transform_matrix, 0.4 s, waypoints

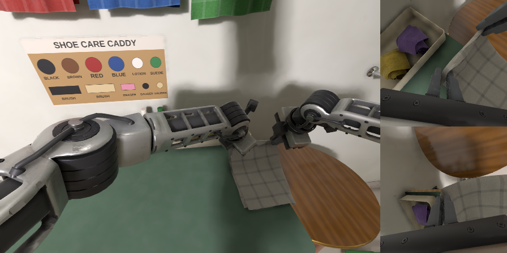R 524 -368 866, 47 -2 -88, -88 4 -47, 6. L 530 -239 866, 45 -37 -81, -85 -45 -27, 12. Base. Head -10 37. Camera 126 -15 1265, 79 -14 -60, -17 -98 0
right matrix: -0.049 -0.884 0.466 0.524 -0.999 0.045 -0.020 -0.368 -0.003 -0.466 -0.885 0.866; gripper: 0.006
left matrix: 0.268 -0.852 0.450 0.530 -0.815 -0.450 -0.366 -0.239 0.514 -0.268 -0.815 0.866; gripper: 0.012
base: 0.000 0.000 0.000
head: -0.174 0.646

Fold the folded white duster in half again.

right matrix: -0.049 -0.880 0.473 0.517 -0.999 0.044 -0.022 -0.368 -0.001 -0.473 -0.881 0.870
left matrix: 0.264 -0.850 0.457 0.522 -0.814 -0.450 -0.368 -0.238 0.518 -0.275 -0.810 0.869; gripper: 0.010
base: 0.000 0.000 0.001
